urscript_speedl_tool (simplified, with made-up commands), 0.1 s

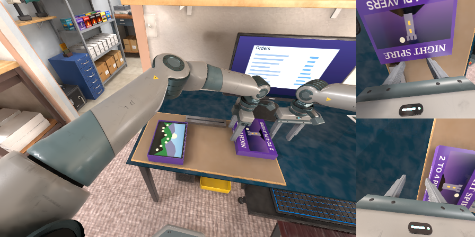R 488 534 413, 7 100 0, -99 7 15, 68. L 270 537 447, -7 100 1, -15 0 -99, 75. Base. Camera 587, 0 70 71, 100 0 0

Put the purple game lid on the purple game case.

right: speedl(in_tool([0.015, 0.061, -0.151, 0.00, 0.00, 0.00]), a=5)
right: rq_move(115)
left: speedl(in_tool([-0.077, 0.016, -0.142, 0.00, 0.00, 0.00]), a=5)
left: rq_move(107)
set_base([0.000, 0.000, 0.00])
